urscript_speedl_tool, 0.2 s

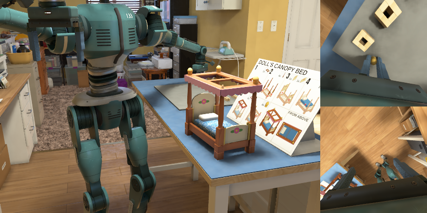R -261 101 753, 0 100 0, -98 0 17, 110. L 257 435 1905, -1 100 0, -71 0 -71, 18. Base. Camera 462, 0 30 95, 100 1 0

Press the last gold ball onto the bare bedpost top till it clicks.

speedl(in_tool([0.000, 0.000, 0.000, 0.00, 0.00, 0.00]), a=5) # right
rq_move(0) # right
speedl(in_tool([0.012, 0.008, -0.090, 0.00, 0.00, 0.00]), a=5) # left
rq_move(255) # left
set_base([0.000, 0.000, 0.00])
